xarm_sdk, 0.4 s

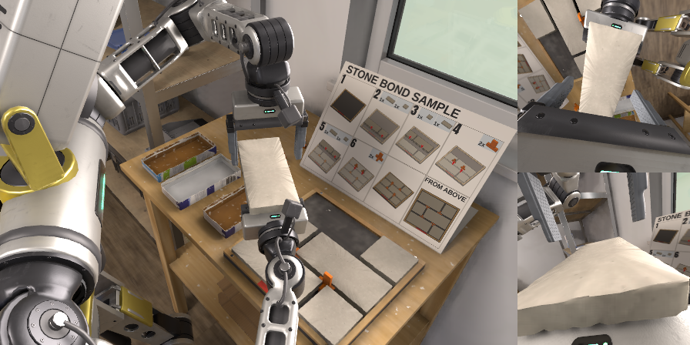R 382 89 212, 9 98 16, 100 -9 0, 52. L 381 78 277, 0 1 -100, -100 10 0, 104. Base. Camera 234 -462 726, 18 73 -66, 97 -24 0
right.set_servo_cartesian([381.5, 89.4, 212.3, 0.6, -80.5, -95.7])
right.set_gripper_position(404)
left.set_servo_cartesian([380.7, 78.0, 276.8, -179.8, 0.3, -95.5])
left.set_gripper_position(801)
base.move(0.0, 0.0, 0.0)

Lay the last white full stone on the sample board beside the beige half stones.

right.set_servo_cartesian([381.3, 89.4, 213.3, 0.8, -80.4, -96.0])
left.set_servo_cartesian([380.6, 77.8, 275.2, -179.7, 0.2, -95.3])
